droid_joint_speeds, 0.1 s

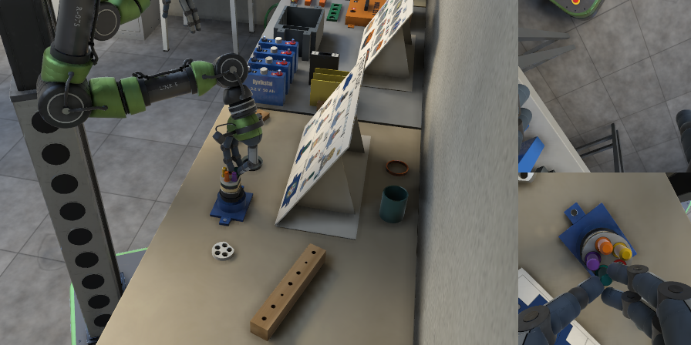R joints -3 -27 123 -31 -84 -118, 290 -256 969, -14 7 -99, -48 87 13, 0, tips 0 -9 145, 12 11 148, -12 3 145. L joints 31 -16 126 -42 -105 -104, 272 420 1042, 0 0 -100, -51 86 0, 126, tips 0 75 145, 12 -74 147, -12 -74 147. Torso joints 813. Base. Camera 55 -1268 1802, 21 74 -64, 96 -27 0

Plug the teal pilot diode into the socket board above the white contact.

[0.00, 0.00, 0.00, 0.00, 0.00, 0.00, 1.00, 0.000, -0.026, 0.006, 0.000, 0.045, 0.015, 0.000, 0.000, 0.000, 0.00, 0.00, 0.00, 0.00, 0.00, 0.00, 0.00, 0.000, 0.000, 0.000, 0.000, 0.000, 0.000, 0.000, 0.000, 0.000, 0.000, 0.000, 0.000, 0.00]
